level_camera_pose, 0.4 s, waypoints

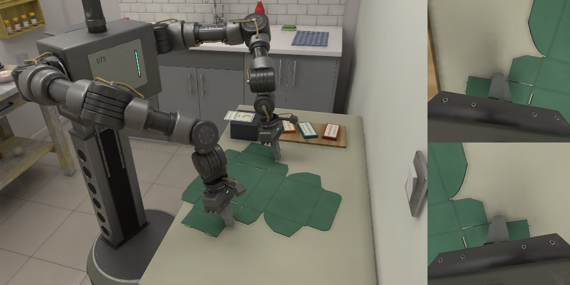R 9 719 709, 23 96 -13, -50 0 -86, 0. L 196 718 1030, 23 97 -13, -50 0 -87, 0. Base. Camera 734, -3 53 85, 100 5 0
R502680427523596487450500414000 L549679507523597487450500413000 B500500500

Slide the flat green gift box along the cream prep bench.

R499680428524596489458500409000 L538680511524596489457500410000
